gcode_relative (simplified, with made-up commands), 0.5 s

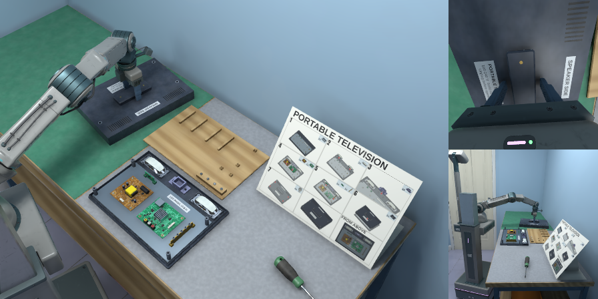R 388 -594 56, 0 0 -100, -99 -14 0, 70. Base. Camera -960 -157 1286, 56 -35 -75, -53 -85 -1

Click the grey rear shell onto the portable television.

G91 G1 X-0.4 Y-0.8 Z-0.3 A0.0 B0.0 C0.0 S39.4
